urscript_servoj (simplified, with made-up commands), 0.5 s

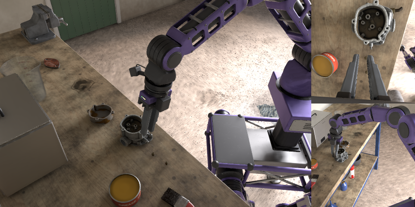R joints -19 40 21 74 -17 57 -95, 561 338 994, 18 10 -98, -66 -73 -20, 17. Torso joints 92. Camera 490 824 1548, 7 -73 -68, -100 -10 0
servoj([-0.3374, 0.6933, 0.3653, 1.2952, -0.2917, 0.9949, -1.6635])
rq_move(202)
set_torso([0.092])

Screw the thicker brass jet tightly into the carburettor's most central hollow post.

servoj([-0.4897, 0.8613, 0.2332, 1.0725, -0.2062, 1.2212, -1.1080])
